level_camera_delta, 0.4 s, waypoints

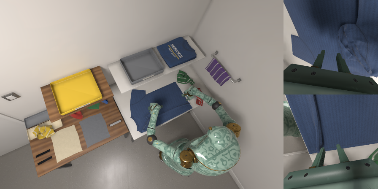R 610 1505 619, -1 100 0, -50 0 87, 38. L 202 1505 480, -15 96 24, 3 24 -97, 38. Base. Camera 2344, 7 92 39, 100 -7 0

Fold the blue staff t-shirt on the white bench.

R474523474500495501500 L452524451484496519500
